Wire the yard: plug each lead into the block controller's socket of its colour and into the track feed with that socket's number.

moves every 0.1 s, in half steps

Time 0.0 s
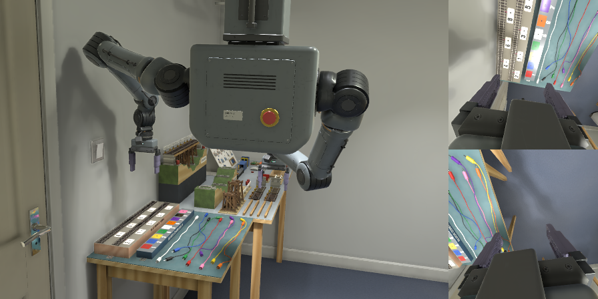C512 R554625668500600500597500475094e575587583 L423610663500600500597500475094e397493611

hold
B501499502
B503497507
B505494513
B508490520
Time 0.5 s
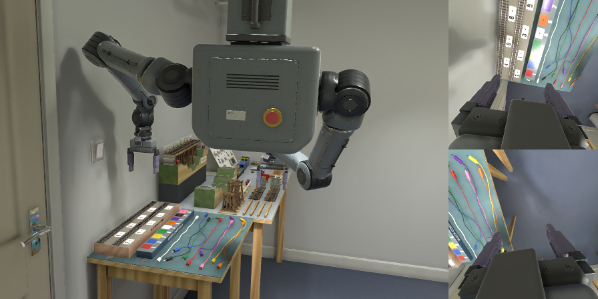C512 R552625670500600500597500478094e576587585 L422610661500600500598500478094e397493609

B511487527
B514484534
B516481540
B518478546
B521476551
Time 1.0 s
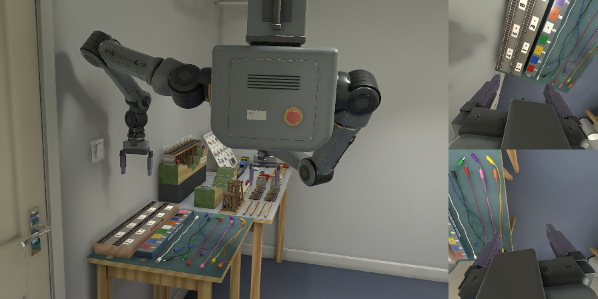C512 R545625678500600500600500491094e580587598 L417610653500600500600500491094e400493597

B523474556
B525472561
B527470566
B529468570
B531466573
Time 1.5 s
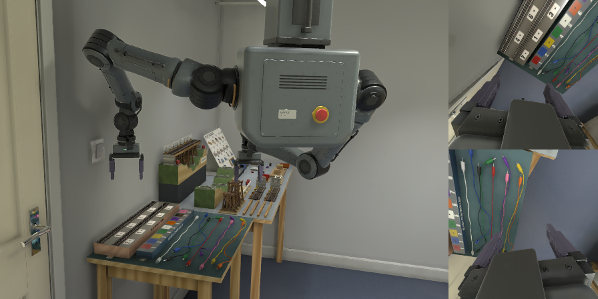C512 R527625692500600500598500518094e583587621 L411610633500600500598500518094e408493577

B532465576
B533464578
B534463581
B535463582
B535463582
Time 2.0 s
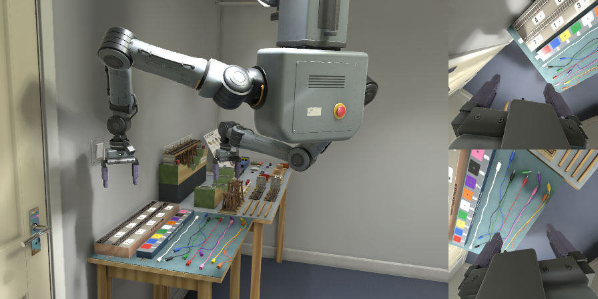C512 R504625702500600500588500547094e578587651 L411610610500600500588500547094e425493556

B535463583
B535463583
B534463582
B534463580
B533464578
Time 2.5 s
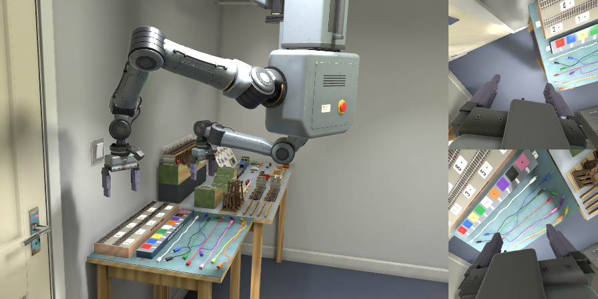C512 R477626704500600500569500572094e564587678 L418610588500600500569500572094e448493541

B532465576
B530467573
B529468570
B527470565
B525472560
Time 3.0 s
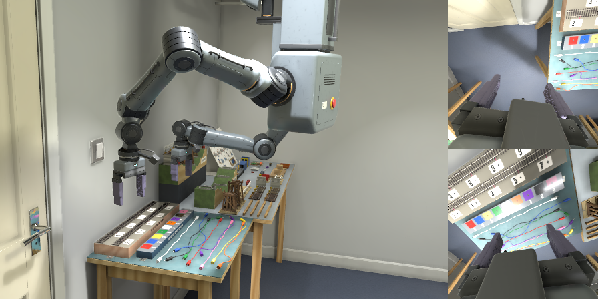C512 R457625700500600500550500587094e545587698 L428610573500600500550500587094e471493534

B523474555
B521476551
B518479546
B515482539
B513485533
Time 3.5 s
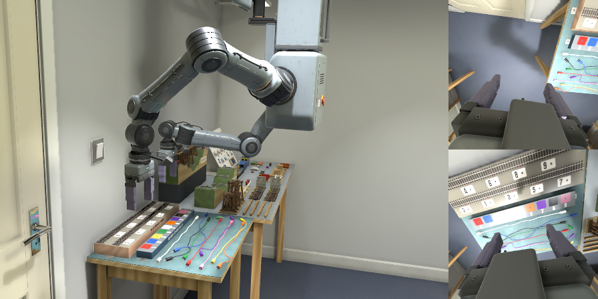C512 R442625692500600500531500595094e529587708 L439610562500600500531500595094e488493533

B511487527
B508490520
B505493513
B503497507
hold
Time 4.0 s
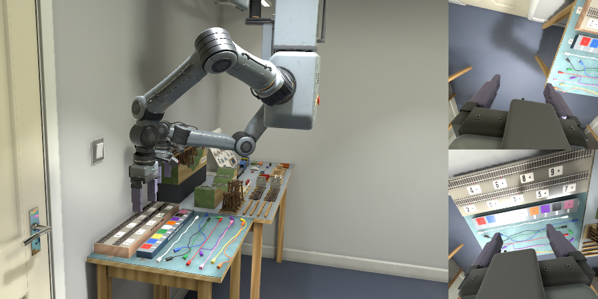C512 R438625690500600500526500597094e523587711 L442610560500600500526500597094e494493533

hold
hold
hold
hold
R498498501501500502500
R490494507505498506500
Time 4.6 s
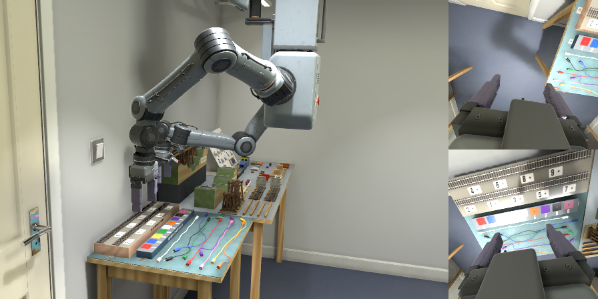C512 R437625690499600501526500597094e523587711 L442610559500600500526500597094e494493533

R476484518511496515500
R463472527517492527500
R453460530522488536500
R449448525525482544500
R449438512525476551500
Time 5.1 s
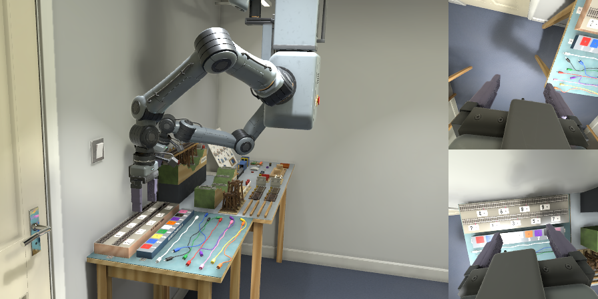C512 R425614696466593517516488598094e523587721 L442610559500600500526500597094e494493533

R461436491523468552500e515502578
R473434480519464553500
R485434476510460555500
R505444469503458548500e522480598
R528458457497456537500e522470601
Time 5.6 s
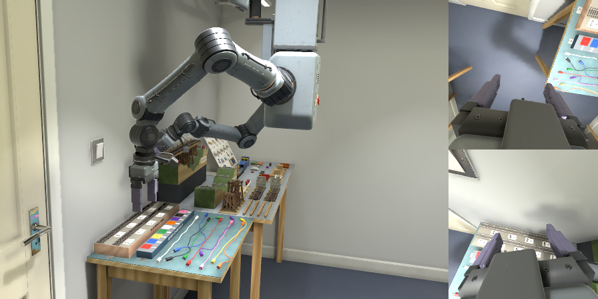C512 R422598689423564505489479597094e527585746 L442610559500600500526500597094e494494533

R552476449495452526500e527466597
R579496445492450516500e534466590
R603512447491450504500e537462584
R618524455491452494500e537460577
R624532466491458487500e537460567
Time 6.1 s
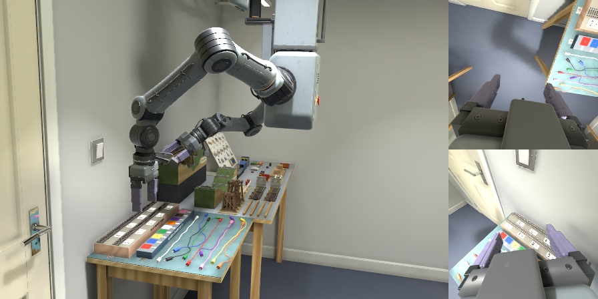C512 R449599676426557465448484584094e535574770 L442610559500600500526500597094e494493533

R623534474490464483500e535462558
R613532484491470482500e531464549
R598526492494474482500e526470538
R575518497495482484500e517476527
R543506501497490490500e510482517
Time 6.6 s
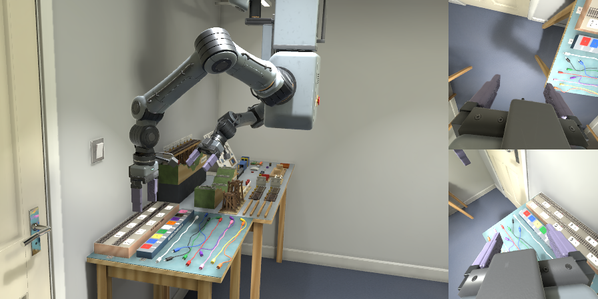C512 R475606674446564446429499570094e543566783 L442610560500600500526500597094e494494533

R514498502
R500498503499500498500
hold
hold
hold
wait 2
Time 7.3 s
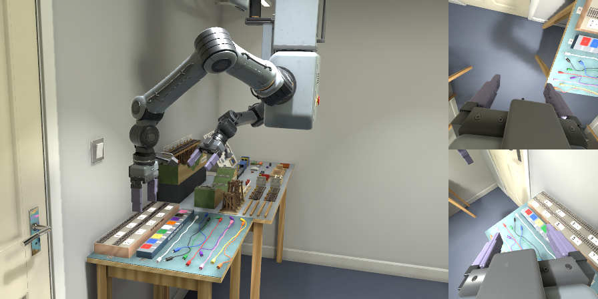C512 R476606674447564445429500570094e543565784 L442610559500600500526500597094e494493533

L499498496501500502500
L498496494501502504500
L498496491502502506500
L498496491503502508500e521500487
L498496491503502508500e522498486
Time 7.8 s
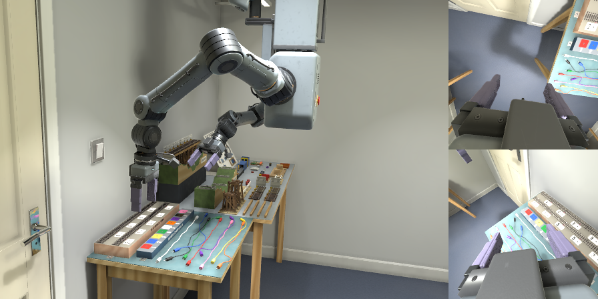C512 R476606674447564445429500570094e543565784 L441609557495600502527500596094e497494530

L497496492504502509500e525502484
L498496494505504511500e530506480
L498498497505504511500
L495500504507506512500e532518476
L497500510509508513500e534528475
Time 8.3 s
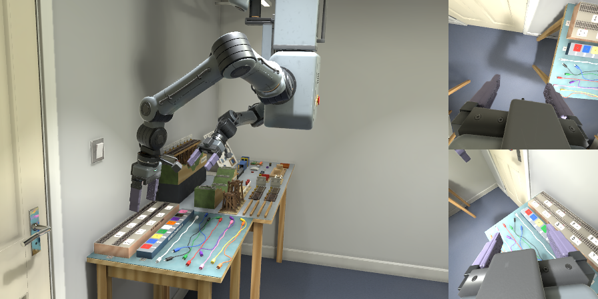C512 R476606674447564445429500570094e543565784 L441609557484598508532497595094e505496525

L496502518509508513500e532526479
L493504525508508514500e529526481
L494504532509510516500e525532484
L490502540511510515500e523536483
L488504548511512515500e513540488
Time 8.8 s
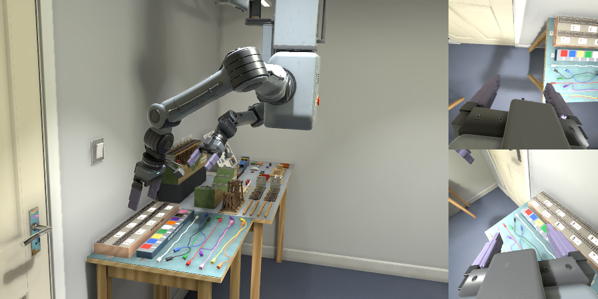C512 R476606674447564445429500570094e543565784 L438609566472594519541494591094e513505520

L486502555512514516500e510540490
L488500561510514517500e507540492
L486496565509514516500e502538496
L485492568509516516500e494538499
L485488568509516516500
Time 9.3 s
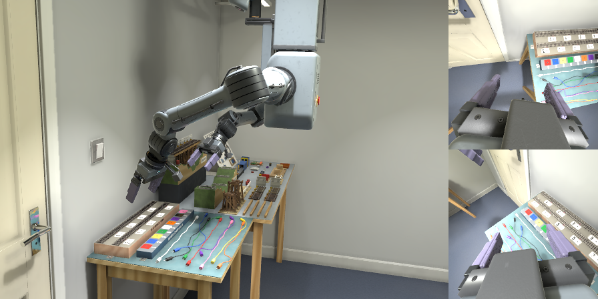C512 R476606674447564445429500570094e543565784 L434608583462587532555493583094e514516519

R500500500 L486486565506516515500
L487486564505514514500
L488484561505514514500
L490486554505514511500
L493486548504512509500e486516505
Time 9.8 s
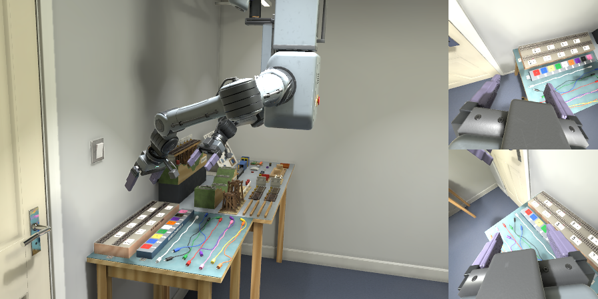C512 R476606674447564445429500570094e543565784 L431605600457580542566497575094e511523520

L495486541503510510500e486508505
L495486534502508509500e490506503
L498492524502506506500e492506503
L497494517e494502502
hold
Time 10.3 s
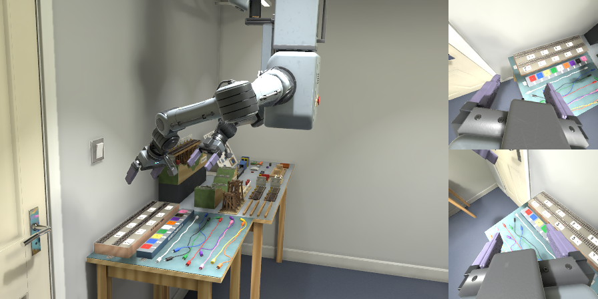C512 R476606674447564445429500570094e543565784 L430602607454577545570500571094e508525521

L500498503
hold
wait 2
R500504500 L500506500
R500516500e500516500 L500518500e502516499
R500530500e498532501 L500530500e502532499
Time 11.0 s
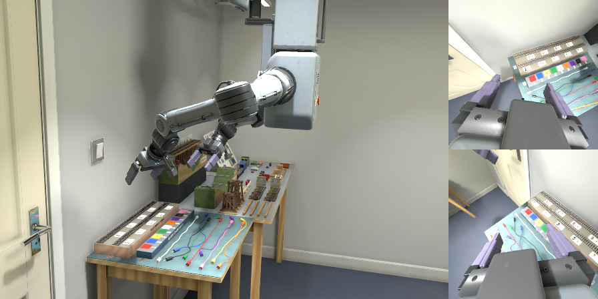C512 R476607674447564445429500570094e544566784 L430604607454577545570500571094e508527521

R502540499e500542500 L502540499e502540499
R500548500e504544499 L500548500e500542500
R500550500e504544499 L500548500e500542500
R500542500e503540500 L500542500e500540500
R500536500e500536500 L499536498e502536499
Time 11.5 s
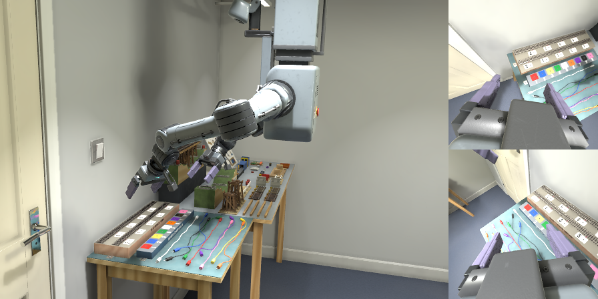C512 R476620674447564445429500570094e544578783 L430616607455577545570500571094e508538521

R500536500e500536500 L500536500e500536500
R500536500e500536500 L500534500e500536500
R500536500e500536500 L500538500e500536500
R500534500e498536501 L500536500e500536500
R500538500e500538500 L500536500e502538499
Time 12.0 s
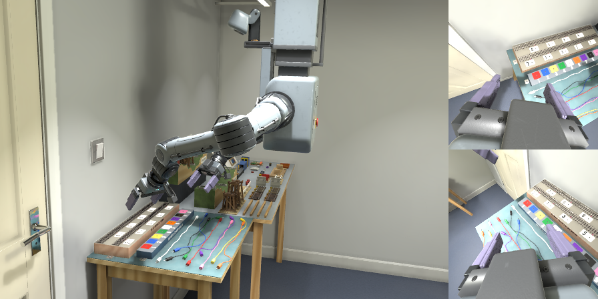C512 R476629674447564445429500570094e544588783 L430625607455577545570500571094e508548521

R500538500e500538500 L500536500e502536499
R502536499e500538500 L500536500e500536500
R500536500e500538500 L498536501e500538500
R500536500e498536501 L500538500e502538499
R500528500e495534504 L500530500e503534498
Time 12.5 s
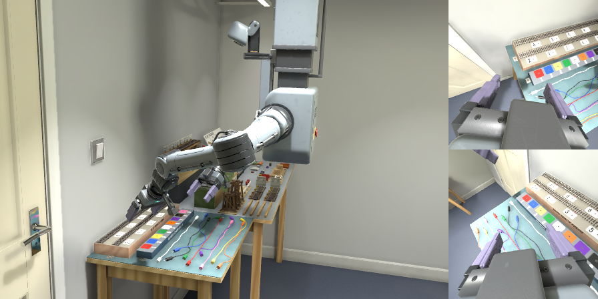C512 R476640674447564445429500570094e544598783 L430636607455577545570500571094e508559521

R500516500e494522502 L500516500e503522498
hold
L500498500
hold
hold
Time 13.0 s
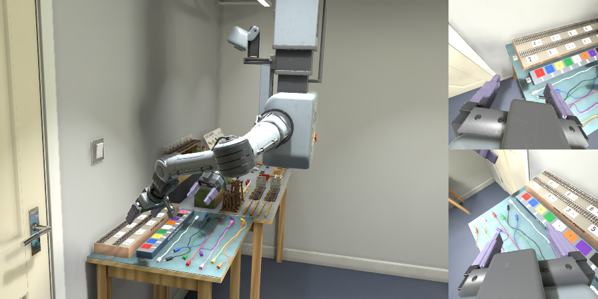C512 R476642674447564445429500570094e543601784 L430638607455577545570500571094e508562521

R500500500 L500502500
R499500498501498502460
R498500497502496503460
R495500494509488508460
R489500485519474519500
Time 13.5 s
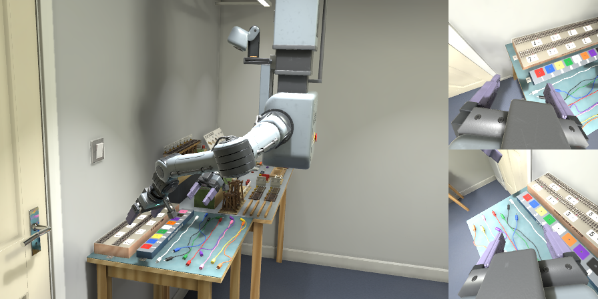C512 R475642673447564445424493564076e542601783 L430638607455577545570500571094e508562521

R483500477526460528460
R479500471533446538460
R474500467538440544463
R474500465540438548500
R476500463538436549500e449480481
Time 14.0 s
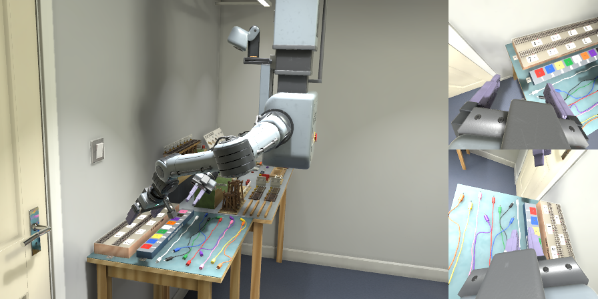C512 R469642664453564439416446509017e532599778 L430638607455577545570500571094e508562521

R476500463537434550500
R472498466536436553500
R474500465536436553500
R474500465535436554500
R474500465532436554500
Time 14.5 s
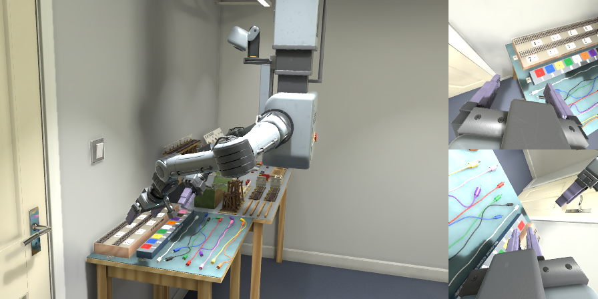C512 R461642654461563433467422447017e518593772 L430638607455577545570500571094e508562521

R475500466530436555500e455466476
R475500466529436556500
R474508465530436557500
R476522463528436559500
R474542465525438558500
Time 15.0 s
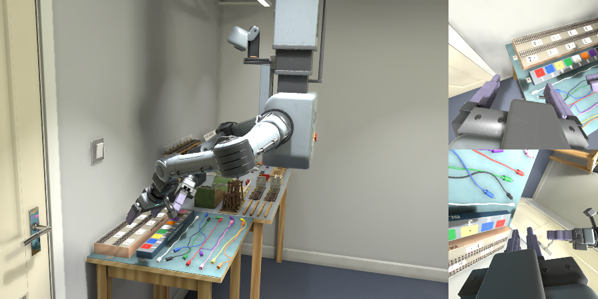C512 R455645645468562429538440430017e506585763 L430638607455577545570500571094e508562521

R475562466524438559500
R475576466521438559500
R476580468520440557500
R480574473517448550500
R485560479513460538500
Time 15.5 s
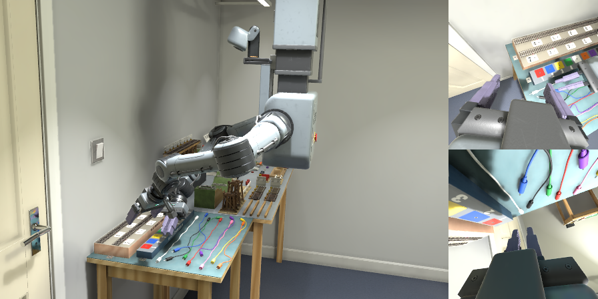C512 R448666635478562424593491465017e499587747 L430638607455577545570500571094e508562521

R491542487509476526500
R495528494505488514500
R499518498501496504500
R500512500
R501508502
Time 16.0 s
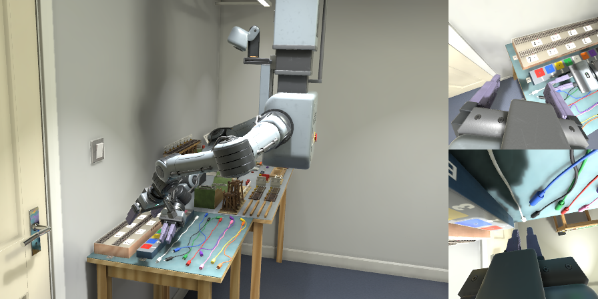C512 R447672634478561424596500473017e498589741 L430638607455577545570500571094e508562521

R500504500
hold
hold
hold
R499500496
R496502488500496500500
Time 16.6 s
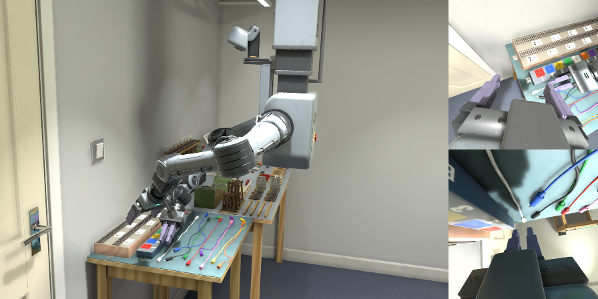C512 R447672633479561424596500473017e498590740 L430638607455577545570500571094e508562521

R492508469500492500500
R487516455500490500500
R485528446500488500500
R486536451500488500500
R491536464500492500500
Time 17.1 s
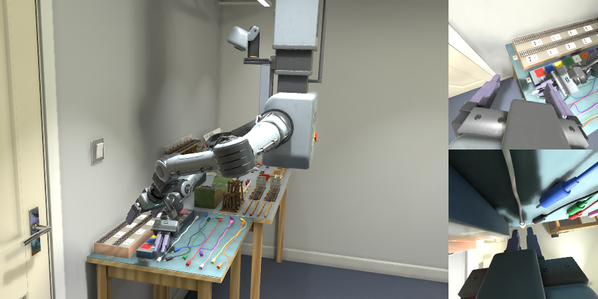C512 R444679621487561422599500483017e496593724 L430638607455577545570500571094e508562521

R494530482
R499522496
R500510500
hold
R500504500502500499483
hold
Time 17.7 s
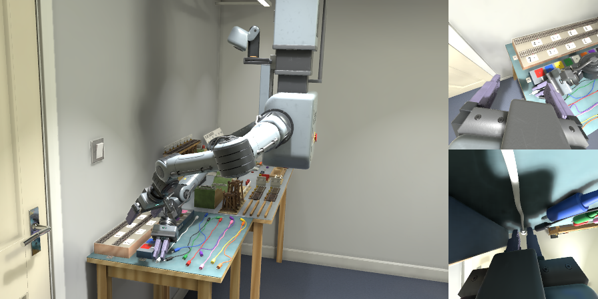C512 R443683619487561422599500484017e498596718 L430638607455577545570500571094e508562521

hold
hold
hold
hold
hold
R503504500500500500500
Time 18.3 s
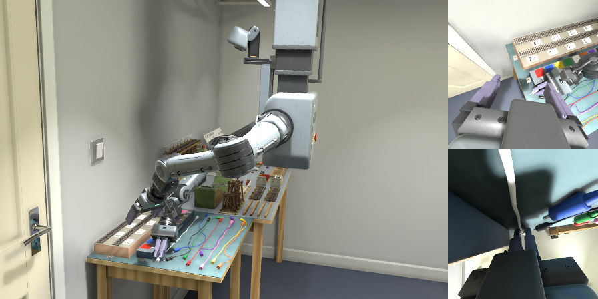C512 R443683619487562422599500484011e498596718 L430638607455577545570500571094e508562521

hold
hold
R503500500
R503492500
R501470502
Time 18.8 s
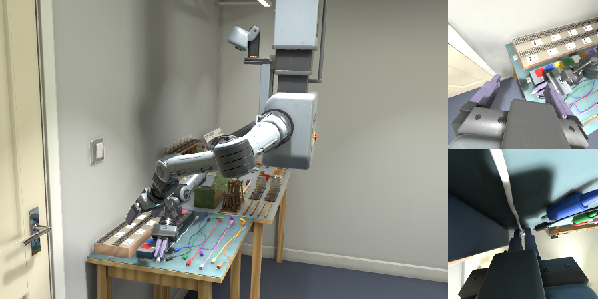C512 R443682619487562422599500484011e497596718 L430638607455577545570500571094e508562521

R500448503499504496500
R498428514499514486500
R499414523499524476500
R500414537494540462500
R501422549493554450500e507474577
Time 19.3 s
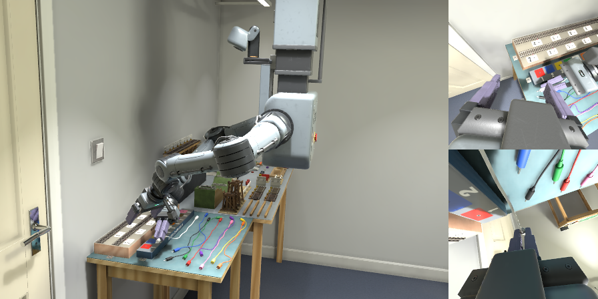C512 R443662625484563424592482465011e495586734 L430638607455577545570500571094e508562521

R500442557491560444500e515488571
R498464558489564441500e522506561
R501486559486568441500e529522553
R503496558485568442500
R501502559484568445500
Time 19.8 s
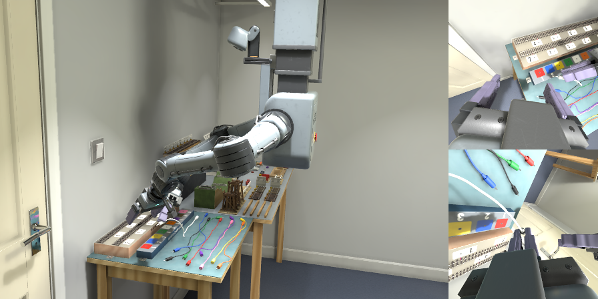C512 R443653641474567431533439428011e501588750 L430638607455577545570500571094e508562521

R499502560484570445500
R501502562481570444500
R501502562480570445500
R501502559479572448500
R501500559478572449500
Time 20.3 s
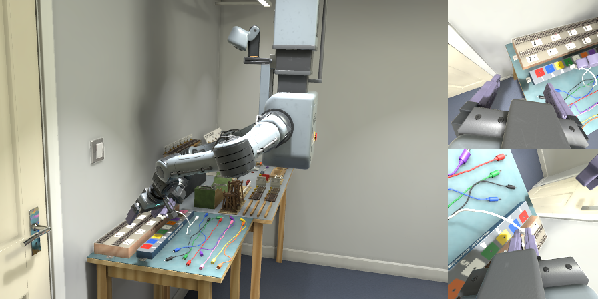C512 R443654658466572439452431446011e511596760 L430638607455577545570500571094e508562521

R501502559476572451500
R502502560476574451500e531516525
R502502560474574452500e529512523
R499502560474574455500
R501504559472576456500
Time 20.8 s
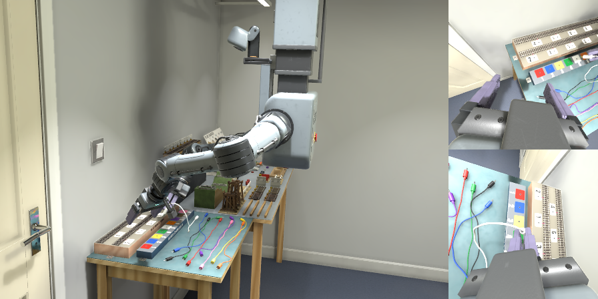C512 R443654673461575447410456504011e520601767 L430638607455577545570500571094e508562521

R503508558474574457500
R502520553476568463500
R500534544477558469500
R503546530485540479500
R501550519492524489500
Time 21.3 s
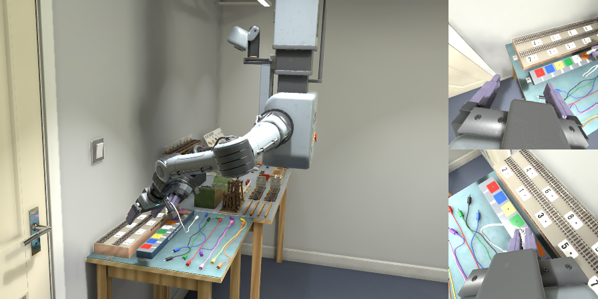C512 R444661688458579456425497566011e529607769 L430638607455577545570500571094e508562521

R499544508496512495500
R500532503
R500520500
R502512499
R500508500
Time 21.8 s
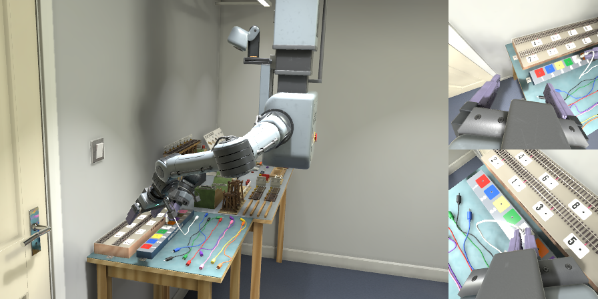C512 R444669689457579457429500570011e531610768 L430638607455577545570500571094e508562521

hold
hold
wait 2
R500504497
R500508497500502500500
R499508498
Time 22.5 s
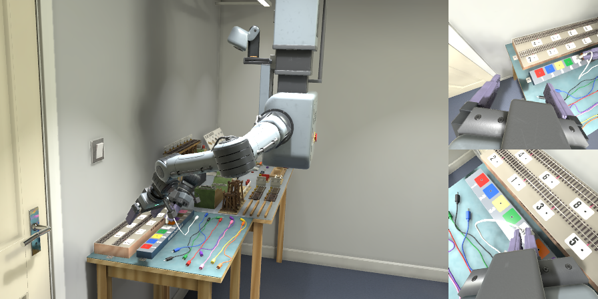C512 R444670689457579457429500570011e531611768 L430638607455577545570500571094e508562521

R499506498
R500508500
R501510502
R501510502
R503510500
